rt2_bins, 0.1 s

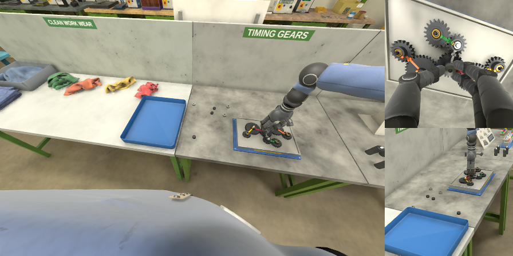R 714 -253 74, 0 0 -100, -41 91 0, 14, tips 0 -19 175, 15 18 177, -15 17 177. Base. Camera 126 20 715, 54 21 -81, 35 -93 -1

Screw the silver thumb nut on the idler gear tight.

0 128 128 128 128 128 91 254 128 128 128 128 128 128 128 128 128 128 128 128
